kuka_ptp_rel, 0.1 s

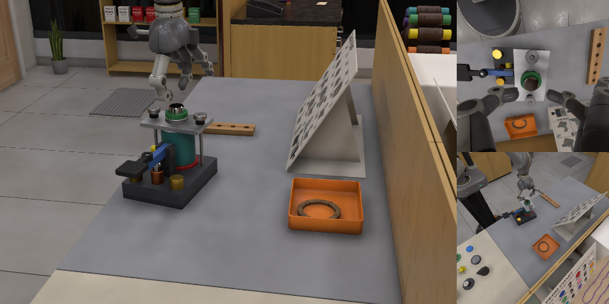R joints -37 27 -10 102 -7 58 -67, 533 281 215, 1 5 -100, 26 96 5, 49, tips 0 -37 158, 30 122 159, 0 35 161, -30 124 157. Torso joints 853. Base. Camera 812 -893 625, -12 90 -42, 99 13 -2

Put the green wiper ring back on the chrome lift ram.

PTP_REL {A1 -0.23, A2 -1.71, A3 -0.09, A4 0.95, A5 -0.63, A6 0.79, A7 0.11}
GRIP(56.7)
SET_thumb({thumb_x 0.0, thumb_y -3.3, thumb_z 7.1})
SET_middle({middle_x 0.0, middle_y 9.1, middle_z 12.9})
